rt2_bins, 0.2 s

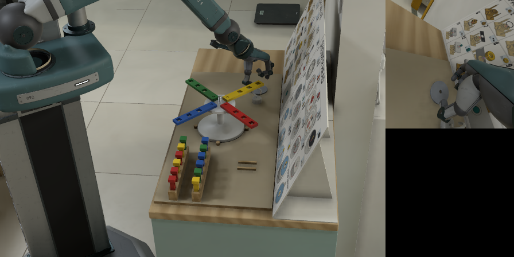R 68 675 39, 13 0 -99, -15 99 -2, 35, tips 15 12 111, 15 81 112, 7 44 75. Base. Camera 1473 -173 1061, -74 32 -59, 44 90 -6

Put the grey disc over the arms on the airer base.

0 128 127 117 128 130 126 162 128 128 128 128 128 128 128 128 128 128 128 128
